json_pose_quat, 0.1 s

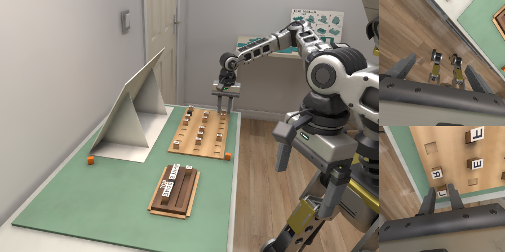R 198 -536 39, 0 0 -100, 87 -50 0, 29. L 381 135 237, 0 0 -100, 0 -100 0, 110. Base. Camera 703 431 570, -30 -82 -49, -95 32 3
{"right": {"position": [0.198, -0.536, 0.039], "rotation": [0.001, 0.866, 0.501, -0.001], "gripper": 0.029}, "left": {"position": [0.381, 0.135, 0.237], "rotation": [0.000, 1.000, 0.001, 0.000], "gripper": 0.110}, "base": [0.000, 0.000, 0.000]}

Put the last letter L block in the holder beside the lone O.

{"right": {"position": [0.198, -0.536, 0.040], "gripper": 0.000}}
